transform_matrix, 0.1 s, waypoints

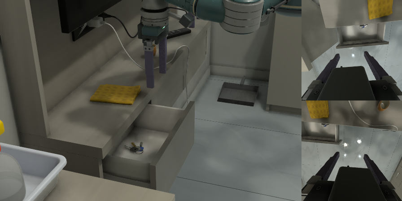R 295 17 349, 0 0 -100, 0 -100 0, 80. L 299 362 306, 0 0 -100, 0 -100 0, 80. Camera -57 1306 762, 33 -82 -46, -93 -35 -3
right matrix: 1.000 -0.001 0.000 0.295 -0.001 -1.000 0.000 0.017 0.000 0.000 -1.000 0.349; gripper: 0.080
left matrix: 1.000 -0.001 0.000 0.299 -0.001 -1.000 -0.002 0.362 0.000 0.002 -1.000 0.306; gripper: 0.080

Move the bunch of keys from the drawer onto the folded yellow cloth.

left matrix: 1.000 -0.001 0.000 0.301 -0.001 -1.000 -0.002 0.358 0.000 0.002 -1.000 0.295; gripper: 0.066
